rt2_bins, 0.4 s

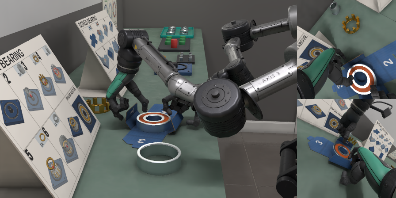R 438 104 18, 32 4 -95, 95 -8 32, 29, tips 16 16 107, 16 77 107, 6 43 74, -10 40 66, -21 39 60. L 559 147 40, -40 -9 -91, -91 -5 41, 42, tips 15 -8 118, 15 -86 119, 6 -44 75, -10 -40 66, -21 -39 60. Base. Camera 161 1061 426, 34 -88 -32, -93 -36 -1

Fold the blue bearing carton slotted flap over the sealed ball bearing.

0 133 129 130 131 127 128 177 128 128 128 128 128 128 128 128 128 128 128 128 128 128 128 124 128 129 125 130 130 143 128 128 128 128 128 128 128 128 128 128 128 128 128 128 128 128 128 128
